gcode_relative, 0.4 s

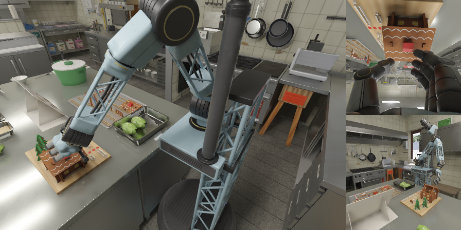R 492 505 213, 73 -1 -68, 3 100 1, 46, tips 0 -36 176, 30 33 178, 0 33 178, -30 33 178. Base. Camera -221 695 794, 47 -68 -57, -81 -59 3

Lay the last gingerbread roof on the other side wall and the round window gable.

G91 G1 X34.4 Y-84.7 Z-2.1 A4.4 B3.4 C-9.7 S44.8
